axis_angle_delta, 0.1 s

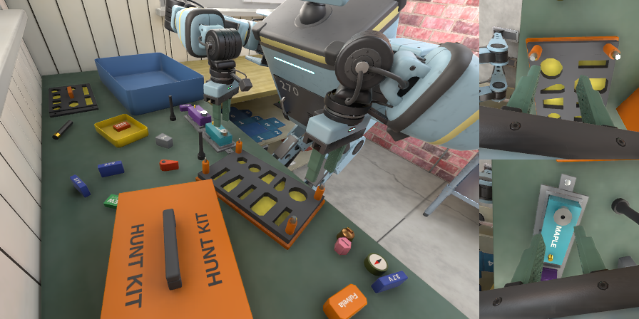R 412 -27 87, 0 0 -100, 90 45 0, 36. L 385 320 136, -1 1 -100, 100 0 -1, 45. Base. Camera 725 497 419, -47 -63 -62, -83 56 7

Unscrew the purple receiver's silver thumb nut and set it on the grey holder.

right position: 0.0 -4.0 0.4; rotation: 0.00 0.01 -1.00 7.4
left position: 0.0 -0.1 0.0; rotation: 0.39 0.91 -0.16 0.1
base: 0.0 0.0 0.0
